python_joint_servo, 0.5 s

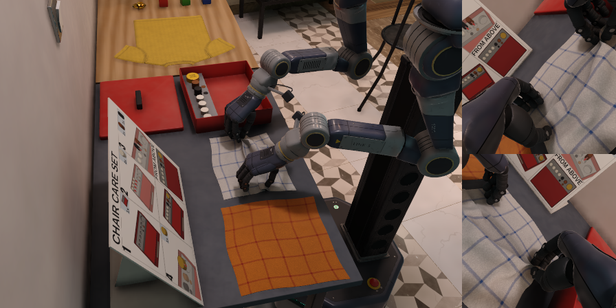R joints 3 -12 -20 110 0 -61 -7, 389 -79 805, 2 0 -100, 93 37 2, 0, tips 17 41 122, 23 56 126, 4 56 125, -12 50 122, -27 51 109. L joints -7 -15 -9 111 -2 -57 -2, 381 102 796, 3 0 -100, -96 28 -3, 41, tips 15 -19 124, 21 -74 126, 4 -75 126, -13 -75 122, -28 -77 109. Torso joints 615. Base. Camera 631 851 1633, -16 -71 -69, -98 20 3
right.servo_j([0.055, -0.201, -0.345, 1.912, -0.001, -1.058, -0.123])
right.gripper.move(0.000)
right.move_thumb(0.017, 0.041, 0.122)
right.move_index(0.023, 0.056, 0.126)
right.move_middle(0.004, 0.056, 0.125)
right.move_ring(-0.012, 0.050, 0.122)
right.move_little(-0.027, 0.051, 0.109)
left.servo_j([-0.117, -0.269, -0.157, 1.930, -0.039, -0.986, -0.027])
left.gripper.move(0.041)
left.move_thumb(0.015, -0.019, 0.124)
left.move_index(0.021, -0.074, 0.126)
left.move_middle(0.004, -0.075, 0.126)
left.move_ring(-0.013, -0.075, 0.122)
left.move_little(-0.028, -0.077, 0.109)
torso.move(0.615)
base.move(0.000, 0.000, 0.000)

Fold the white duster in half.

right.servo_j([0.055, -0.199, -0.345, 1.911, 0.000, -1.060, -0.123])
right.move_thumb(0.018, 0.061, 0.114)
right.move_index(0.020, 0.041, 0.120)
right.move_middle(0.004, 0.049, 0.122)
left.servo_j([-0.117, -0.271, -0.155, 1.920, -0.036, -0.973, -0.030])
left.gripper.move(0.017)
left.move_thumb(0.015, -0.024, 0.124)
left.move_index(0.021, -0.065, 0.125)
left.move_middle(0.004, -0.065, 0.125)
left.move_ring(-0.013, -0.066, 0.122)
left.move_little(-0.028, -0.068, 0.109)
